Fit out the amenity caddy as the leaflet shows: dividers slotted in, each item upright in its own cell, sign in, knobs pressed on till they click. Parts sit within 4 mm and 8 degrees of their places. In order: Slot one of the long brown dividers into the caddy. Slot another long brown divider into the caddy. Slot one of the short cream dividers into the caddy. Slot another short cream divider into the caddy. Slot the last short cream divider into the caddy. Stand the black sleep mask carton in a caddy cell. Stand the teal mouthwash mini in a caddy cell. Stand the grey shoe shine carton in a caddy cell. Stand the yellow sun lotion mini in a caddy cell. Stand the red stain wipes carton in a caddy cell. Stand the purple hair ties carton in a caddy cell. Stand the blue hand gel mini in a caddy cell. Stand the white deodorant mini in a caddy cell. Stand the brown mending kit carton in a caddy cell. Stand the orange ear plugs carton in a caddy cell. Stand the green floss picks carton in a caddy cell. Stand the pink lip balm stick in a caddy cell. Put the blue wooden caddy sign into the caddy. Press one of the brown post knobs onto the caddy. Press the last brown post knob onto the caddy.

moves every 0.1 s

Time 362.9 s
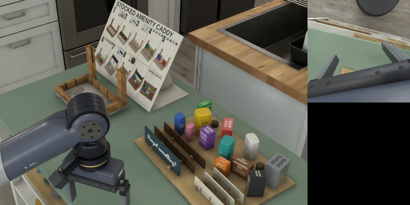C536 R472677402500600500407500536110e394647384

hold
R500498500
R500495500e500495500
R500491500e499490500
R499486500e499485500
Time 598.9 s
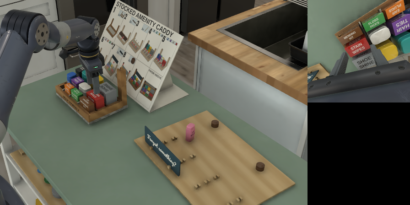C536 R450715567502600501460500592058e421623494

R557497474501522499500
R558499473500523498500
R557499473500522498500
R558499472500522498500
R557498472501522499500
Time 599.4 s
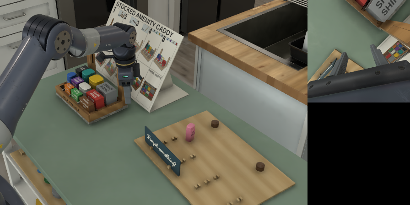C536 R482715553504600500502500600058e436623487

R556499471500523499500
R556499471500523498500
R556499471500522498500
R554499471499521498500
R552501472499520498500
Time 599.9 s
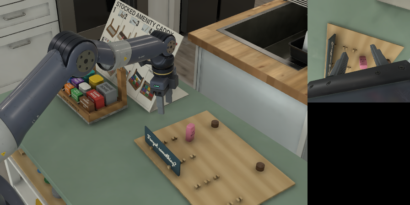C536 R512715538506600497543500590058e451631481

R546502475500518498500
R539503478500516499500
R530505482500513499500
R522508486500510499500
R514506491500506499500
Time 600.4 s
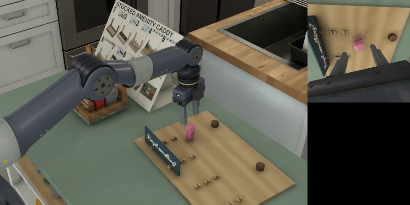C536 R529718529507600495563499578058e462645477

hold
hold
hold
hold
R500508499499500500483
R499517499
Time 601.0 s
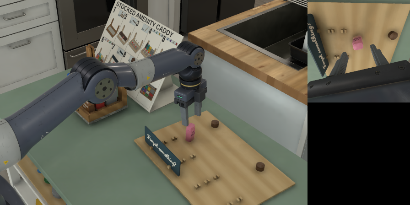C536 R531720528507600494564500576057e463648477

R499519499
R499515499
R499508499
R499502499
hold
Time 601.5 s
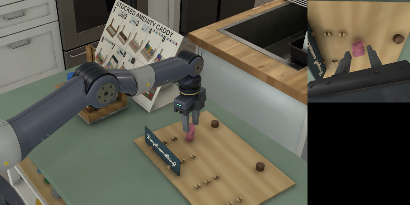C536 R531727528507600494564500576041e463651478

hold
R500499499500500500497
hold
hold
hold
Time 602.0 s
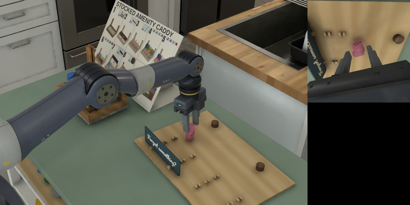C536 R531727528507600494564500576041e463652478

R499499499
R499499499500500500497
R499499499500500500497
R499499499500500500497
R500499499500500500497
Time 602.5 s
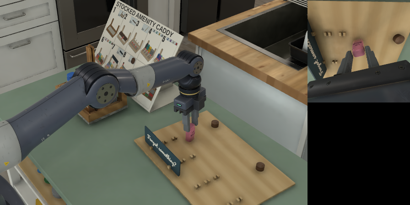C536 R531727528507600494564500576032e463652478

R500499499500500500497
R499500499501500500497
R499499499501500500497
R500498499500500500497
R499499499500500500497
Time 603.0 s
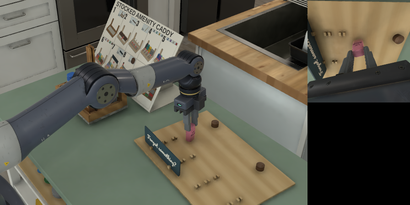C536 R531727528507600494564500576027e463652478

R499500499500500500500
hold
R499494499
R497484501500499500500
R491476505500497500500
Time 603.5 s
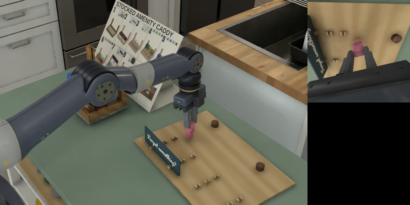C536 R530723529507600494564500577027e463650478

R482474509500494500500
R471474515500490500500
R462474521500487500500
R455477525500484500500
R451480528500483500500
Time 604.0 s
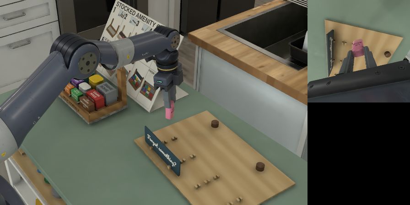C536 R511710540508600496544500590027e452632481

R451483528500483500500
R449485529500482500500
R449488528500483501500
R448489530500482501500
R449491529500482500500
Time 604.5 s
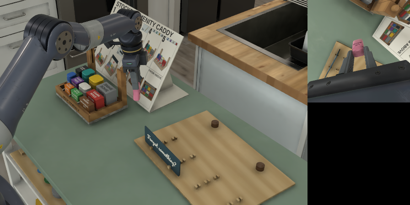C536 R483703556509600498512500599027e437623486

R449492528501483500500
R447493529501482501500
R449494529500482501500
R449495529500483500500
R448496528500483500500
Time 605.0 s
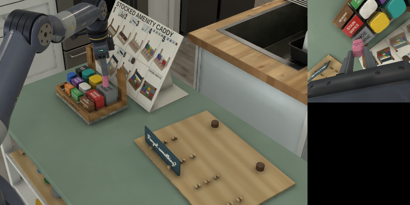C536 R458701571509600501482500598027e423622493

R447496528500482500500
R448497528501482500500
R450498527501483501500
R453500525500485501500
R457501523500486500500
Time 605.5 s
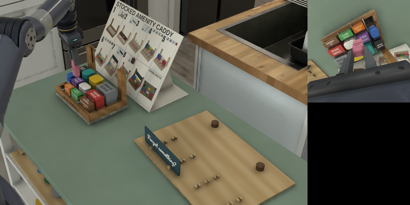C536 R427700588508600504449500586027e410630501

R463503519500488500500
R472505514500490500500
R479508510501493500500
R487506506501496500500
hold
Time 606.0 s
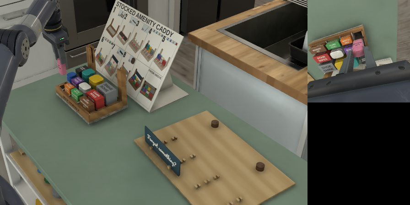C536 R415703595507600506438500578027e403641506

R499500499
hold
hold
R501507498
R501517498
R501526498
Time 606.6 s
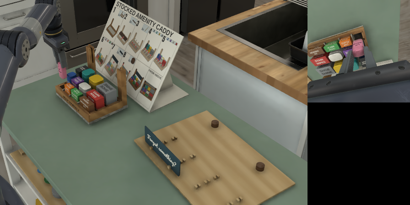C536 R416707594507600506438500578027e403642507

R500530498
R500529498
R500524499
R500518499
R500512499
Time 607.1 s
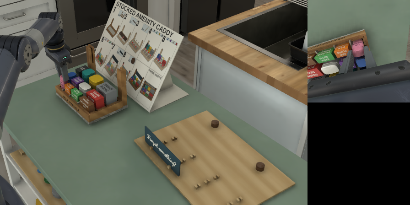C536 R416722594507600506438500578027e403646508

R499506498
hold
hold
hold
R500499499500499500507
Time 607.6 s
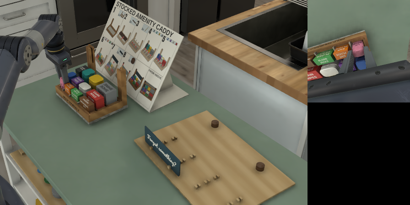C536 R416723594507600506438500578028e403647508

hold
hold
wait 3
R500497498
R500489498
R501482497500501500500
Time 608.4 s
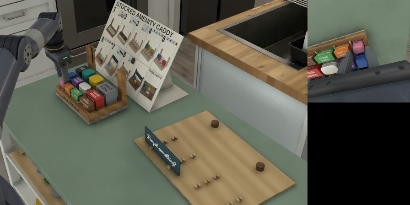C536 R416721594507600506437500578034e403646508

R505484491500503501500
R509490483499506502500
R515493474498508503500
R520495466498511503500
R527495457498514504500
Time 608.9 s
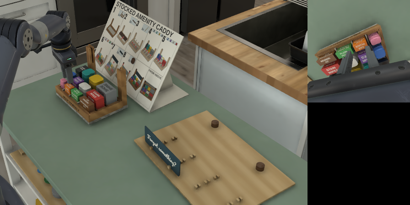C536 R422717584504600503448500585034e408631502

R529496451497516505500
R531496448497518506500
R531497449497518507500
R532497449498518507500
R531498451498519507500
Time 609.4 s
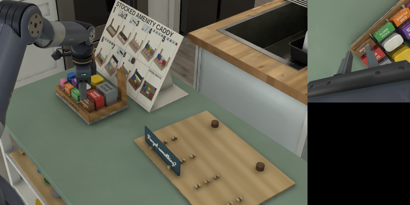C536 R439715558492600499478499598034e419614489

R532498453499519507500
R532498455499519507500
R533498457500519507500
R532499460500518507500
R534499461501518507500
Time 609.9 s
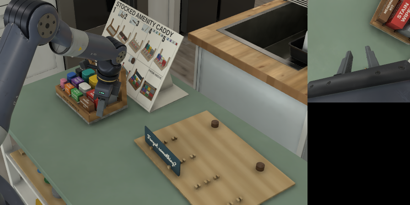C536 R459715532478597504518500598034e432606475

R534499463502518506500
R537499464502519506500
R537499467502519506500
R540500468503519506500
R541501469503519506500
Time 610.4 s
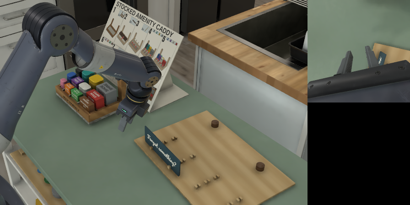C536 R480715514471594519552499586034e444606462

R543501470503519506500
R544501471504518506500
R543501474505517504500
R541502476504516504500
R538502479504514503500
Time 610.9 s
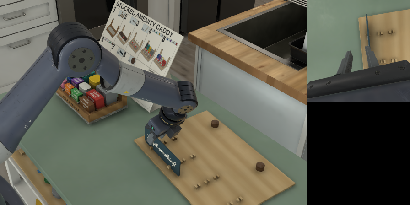C536 R503716500470589535577500564034e458612451

R533503482503512502500
R524503487502509502500
R518504491502507501500
R509503495
R502500498
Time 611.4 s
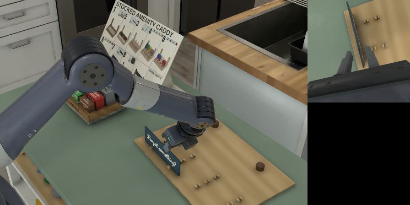C536 R514718495473586542584500554034e465617446

R499499499500500500500
hold
R499501499500500500483
R498507500
R498514500
R498518499
